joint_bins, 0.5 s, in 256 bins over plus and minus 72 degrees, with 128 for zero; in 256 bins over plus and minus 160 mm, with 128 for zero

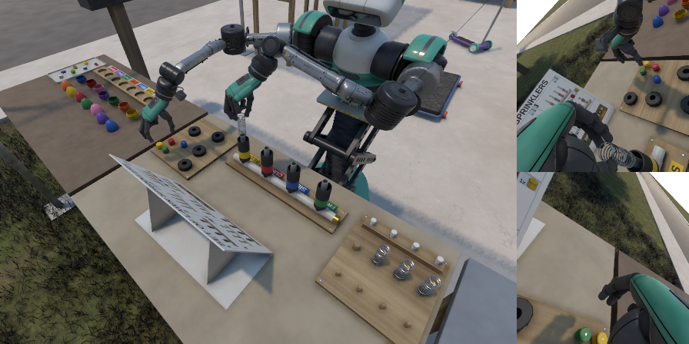R joints 103 55 -91 69 -108 57 -149, 690 -412 106, 0 -2 -100, 97 -22 0, 68, tips 15 6 124, 24 88 126, 6 89 125, -10 40 66, -21 39 60. L joints 105 7 -73 85 64 -81 44, 534 -140 227, 2 1 -100, -84 54 -1, 20, tips 15 -28 125, 24 -62 126, 7 -63 126, -10 -41 60, -21 -40 55. Torso joints 179. Base. Camera 991 375 699, -48 -48 -73, -67 74 -3

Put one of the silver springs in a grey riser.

128 128 128 128 128 128 128 181 128 128 128 128 128 128 128 128 128 128 128 128 128 128 128 118 132 119 135 118 137 134 14 128 128 128 128 128 128 128 128 128 128 128 128 128 128 128 129 128 128 128
